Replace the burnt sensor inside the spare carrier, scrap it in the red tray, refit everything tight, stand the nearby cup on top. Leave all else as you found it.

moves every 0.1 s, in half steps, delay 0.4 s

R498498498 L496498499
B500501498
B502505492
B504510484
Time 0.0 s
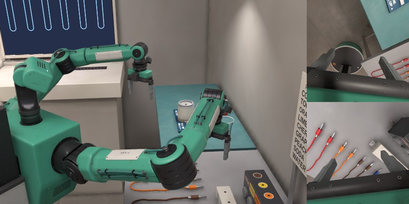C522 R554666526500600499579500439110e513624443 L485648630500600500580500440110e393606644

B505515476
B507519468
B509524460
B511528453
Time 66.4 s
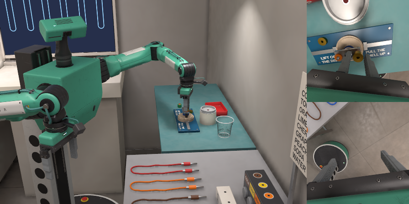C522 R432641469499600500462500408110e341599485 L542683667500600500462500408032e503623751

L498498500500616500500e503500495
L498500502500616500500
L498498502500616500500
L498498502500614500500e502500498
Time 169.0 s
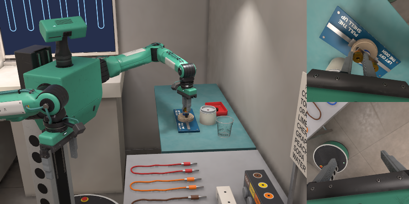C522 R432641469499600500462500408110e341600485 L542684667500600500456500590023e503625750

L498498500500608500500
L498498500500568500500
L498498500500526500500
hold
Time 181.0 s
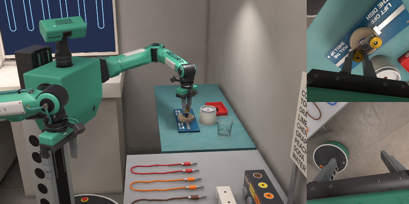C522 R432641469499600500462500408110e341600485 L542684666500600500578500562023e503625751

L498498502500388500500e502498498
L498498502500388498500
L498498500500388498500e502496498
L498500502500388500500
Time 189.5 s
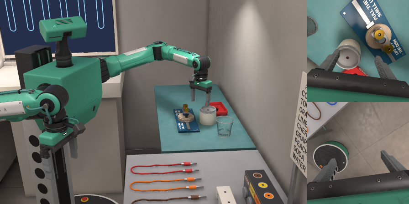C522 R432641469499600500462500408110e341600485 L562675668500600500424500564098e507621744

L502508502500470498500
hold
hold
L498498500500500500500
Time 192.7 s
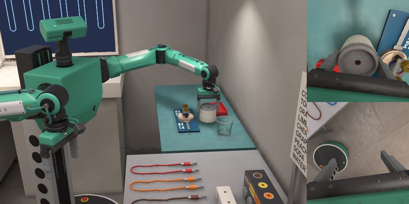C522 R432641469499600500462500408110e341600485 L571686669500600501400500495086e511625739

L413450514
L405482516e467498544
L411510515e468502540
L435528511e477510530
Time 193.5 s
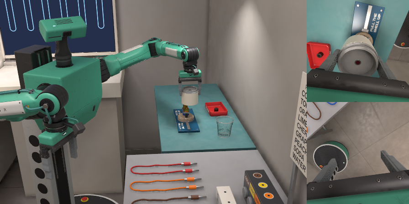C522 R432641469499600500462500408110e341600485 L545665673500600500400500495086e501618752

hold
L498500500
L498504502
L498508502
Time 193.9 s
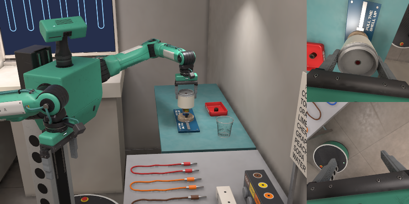C522 R432641469499600500462500408110e341600485 L542669673499600500400500495086e499620755

L498510502
L498510500
L498510500
L498510500
L498510502
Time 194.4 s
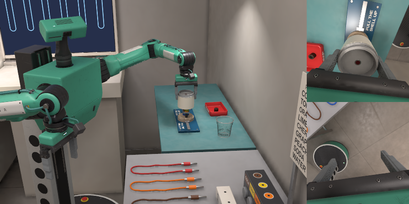C522 R432641469499600500462500408110e341600485 L542670673499600500400500495086e499620755

L498508502
L498508502
L498510500
L498510500
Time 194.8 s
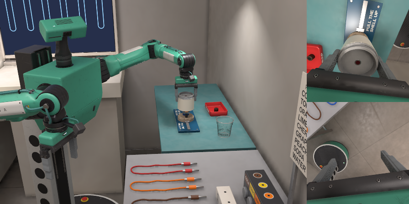C522 R432641469499600500462500408110e341600485 L542673673500600501400500495086e499621755

L498508500
L498508502
L498510502
L498510502
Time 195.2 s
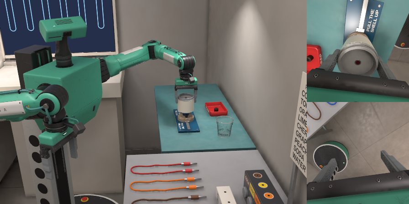C522 R432641469499600500462500408110e341600485 L542676673500600500400500495086e499622755

L498510500
L498510500
L498510500
L498508502
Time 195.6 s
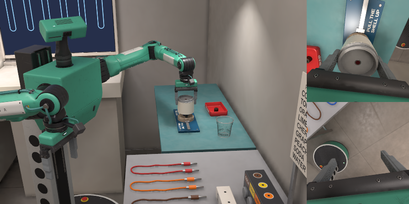C522 R432641469499600500462500408110e341600485 L542678673500600501400500495086e499623755

L498508502
L498510502
L498510502
L500510500
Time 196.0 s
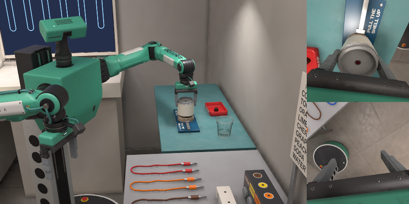C522 R432641469499600500462500408110e341600485 L542680673500600500400500495086e499624755

L500508500
L498508500
L498506502
hold
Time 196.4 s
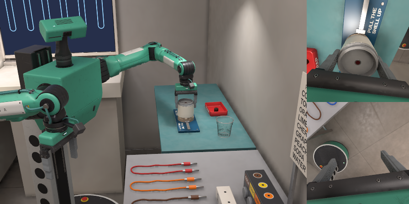C522 R432641469499600500462500408110e341600485 L542683673500600501400500495086e499624755

hold
L498506500
L498512500
L498516500
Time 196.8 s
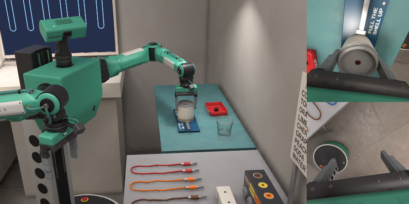C522 R432641469499600500462500408110e341600485 L542685673500600500400500495086e499625755

L498520502
L498524502
L498526502
hold
hold
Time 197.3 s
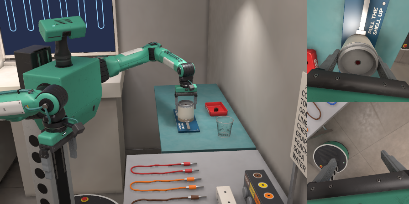C522 R432641469499600500462500408110e341600485 L542685673500600501400500495086e499625755

L498518500
L498510500
L498502500e500494500
L498494500e498490502
L498492500
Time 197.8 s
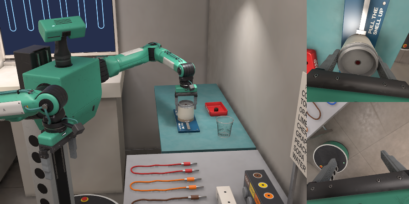C522 R432641468499600500462500408110e342600485 L542685673500600500400500495086e500625755

hold
hold
hold
L498496500
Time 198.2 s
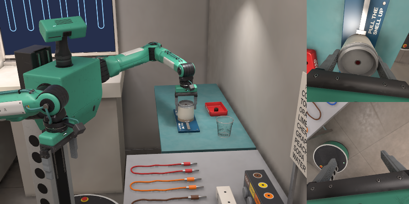C522 R432641469499600500462500408110e342600485 L542685673500600500400500495086e499625755

L498498500500500500518
L498500500
hold
hold
hold
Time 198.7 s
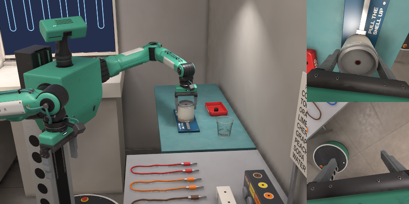C522 R432641469499600500462500408110e341600485 L542685673500600500400500495086e499624755

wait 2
L498474502
L498450502
L502436498
L509436490
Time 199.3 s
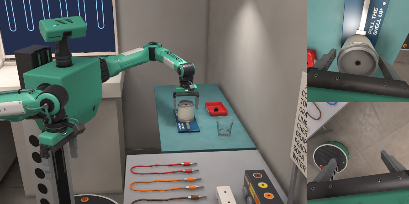C522 R432641469499600500462500408110e341600485 L542685673500600501400500495104e499624755

L531446469
L554460445e546470436
L569476428
L576484421
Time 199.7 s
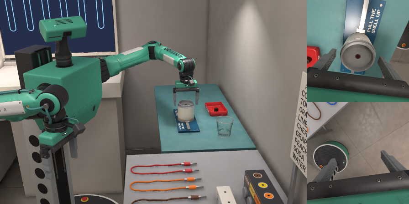C522 R432641469499600500462500408110e341600485 L542677673500600500400500495104e499623755

L578496418
L578502420e550490397
L578510420
L578514420
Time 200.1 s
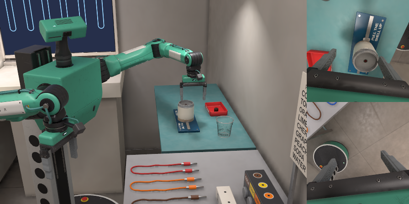C522 R432641469499600500462500408110e341600485 L553668663500600501400500495104e507617743

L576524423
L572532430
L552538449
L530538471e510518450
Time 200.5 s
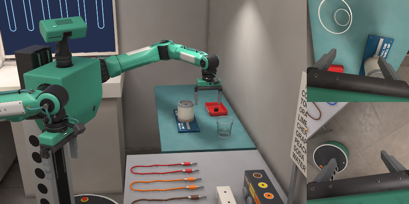C522 R432641469499600500462500408110e341600485 L569668645499600501400499495104e518615722

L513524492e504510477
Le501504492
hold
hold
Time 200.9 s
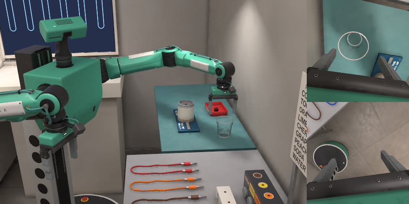C522 R432641468499600500462500408110e341600485 L584674631499600501400499495104e524619702

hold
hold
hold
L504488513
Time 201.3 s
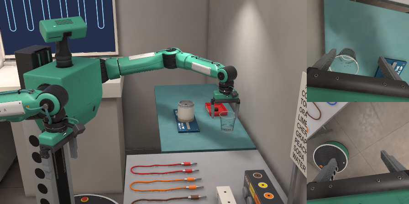C522 R432641469499600500462500408110e341600485 L585678629500600501400500495104e524620699

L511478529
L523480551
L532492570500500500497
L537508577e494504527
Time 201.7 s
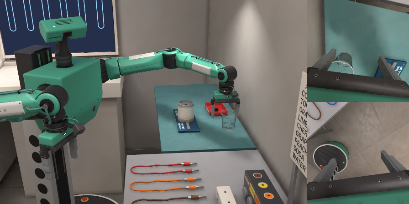C522 R432641468499600500462500408110e341600485 L585678629500600501400500495104e524620699

L534518569
L520528545
L508538525
L502538510
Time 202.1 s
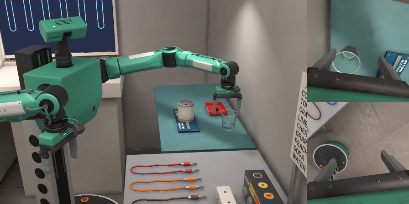C522 R432641468499600500462500408110e341600485 L590675638500600501400500495101e523620704

L500534502
L498520500
hold
hold
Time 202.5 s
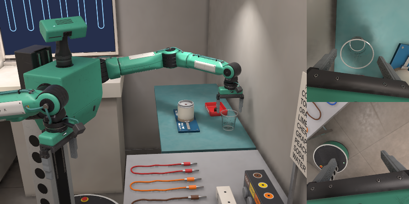C522 R432641469499600500462500408110e341600485 L595680648500600501400500495101e523622708

L498498502498500500490
hold
hold
hold
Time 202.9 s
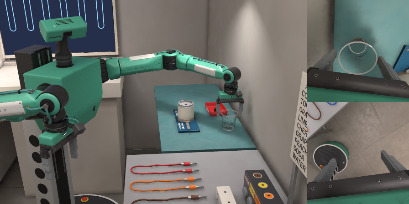C522 R432641468499600500462500408110e341600485 L595685649500600501400500495101e523625708

L498498502500500500492
hold
hold
hold
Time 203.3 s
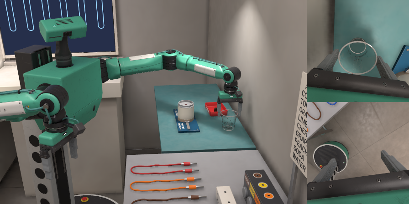C522 R432641469499600500462500408110e341600485 L595685649500600500400500495091e523625708

L496480503
L490456504
L476432512e489464522
L457422523
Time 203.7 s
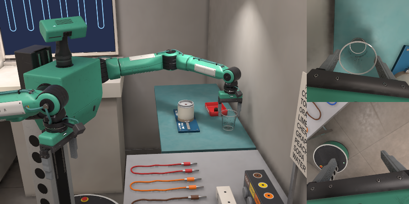C522 R432641468499600500462500408110e341600485 L595685649500600500400500495084e523625708

L438422532
L429430536
L421440539
L416448542
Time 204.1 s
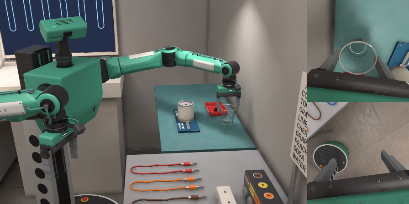C522 R432641468499600500462500408110e341600485 L592676650500600500400500495084e522621711

L412454543e465482569
L410460543
L408466543
L406474546
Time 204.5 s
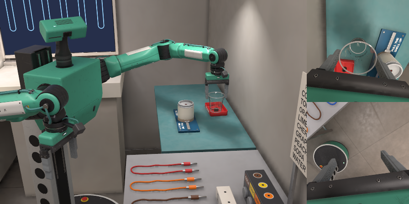C522 R432641469499600500462500408110e341600485 L577662657500600500400500495084e517615725

L408486545
L416500542e460508555
L440512528
L464522516
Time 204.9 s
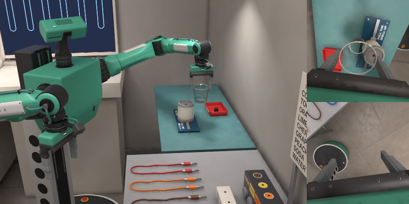C522 R432641469499600500462500408110e341600485 L558654665500600500400500495084e508613740

L485520507
L494508503
hold
hold
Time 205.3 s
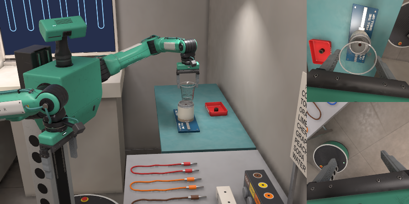C522 R432641469499600500462500408110e341600485 L543655672500600500400500495084e500615752

hold
L498502502
L498508502
L498510502
L498510502
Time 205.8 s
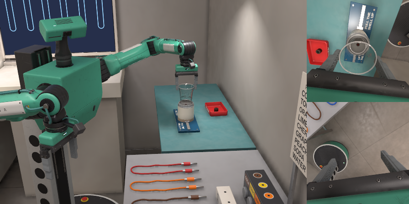C522 R432641469499600500462500408110e341600485 L542657673500600500400500495084e499616754

L498510502
L498510502
L498510502
L498508502
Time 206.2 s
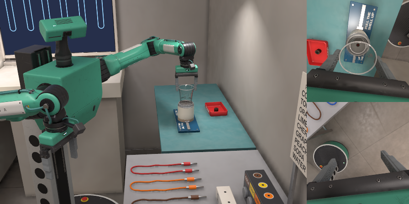C522 R432641469499600500462500408110e341600485 L542658673499600500400499495084e499617754

L498506500
L498498502
L498498502
hold
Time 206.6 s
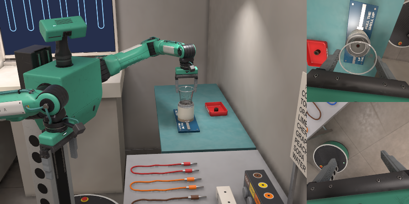C522 R432641469499600500462500408110e341600485 L542661673499600500400499495084e499617754

hold
hold
hold
L498498500500500500524
hold
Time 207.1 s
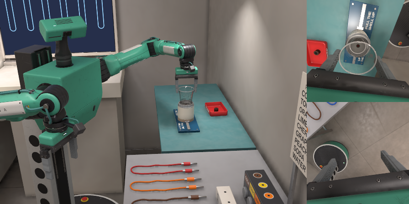C522 R432641469499600500462500408110e341600485 L542661673499600500400499495084e499618754

hold
hold
L498494502
L498476502
L497454505
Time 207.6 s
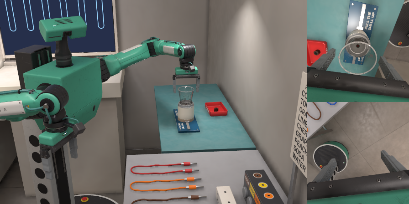C522 R432641469499600500462500408110e341600485 L542661673499600500400499495108e499618754

L487440520
L478438540
L464442567
L455448584
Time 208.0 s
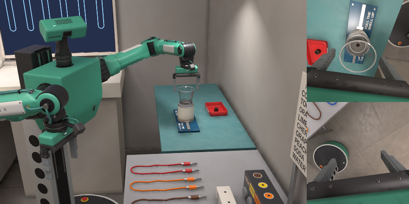C522 R432641469499600500462500408110e341600485 L542658673499600500400499495108e499617754

L450462593502500500500
L453476587
L466498564
L478512540
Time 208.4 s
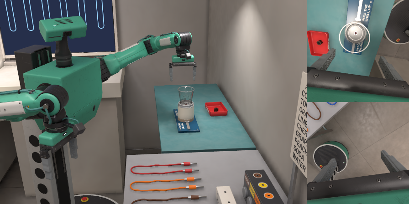C522 R432641468499600500462500408110e341600485 L537645683500600500400500495108e494616759

L491512518
L497504507500500500500
hold
hold
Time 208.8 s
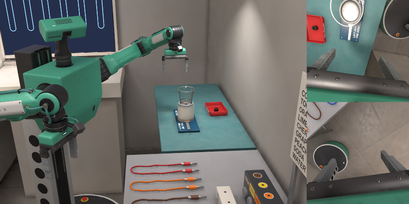C522 R432641469499600500462500408110e341600485 L529642698500600500400500495108e482621769

hold
hold
hold
hold
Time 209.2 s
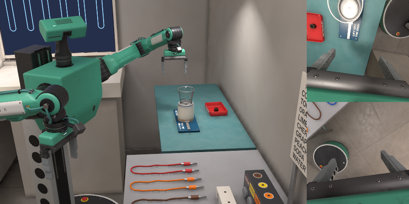C522 R432641469499600500462500408110e341600485 L528643700500600500400500495108e480623771

hold
hold
hold
hold
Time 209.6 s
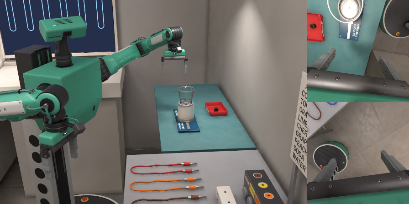C522 R432641469499600500462500408110e341600485 L528643700500600500400500495108e480623771

hold
hold
hold
hold
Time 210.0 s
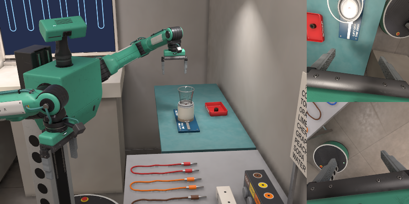C522 R432641469499600500462500408110e341600485 L528643700500600500400500495108e480623771

done
